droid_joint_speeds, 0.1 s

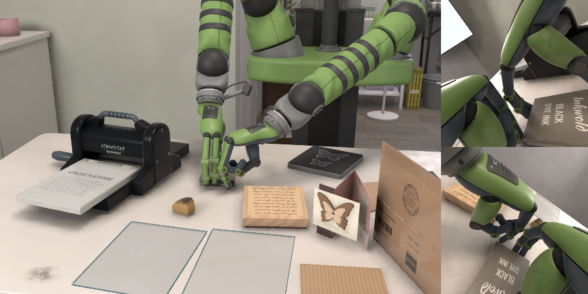R joints -5 55 -19 94 -14 -6 5, 740 -262 759, 0 0 -100, 100 5 0, 104, tips 15 -17 143, 23 101 144, 6 102 144. L joints -4 92 37 48 -30 10 -40, 805 -215 754, 20 -28 -94, -54 77 -34, 0, tips 22 -48 91, 15 -41 144, 6 -34 81. Torso joints 463. Camera 1875 -43 1225, -93 -17 -33, -17 98 -1

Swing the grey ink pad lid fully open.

[0.00, 0.00, 0.00, 0.00, 0.00, 0.00, 0.00, 0.16, 0.001, 0.022, 0.009, 0.000, 0.000, 0.000, 0.000, 0.014, 0.000, 0.00, 0.00, 0.00, 0.00, 0.00, 0.00, 0.00, 1.00, 0.000, 0.000, 0.000, 0.000, 0.000, 0.000, 0.000, 0.000, 0.000, 0.000]
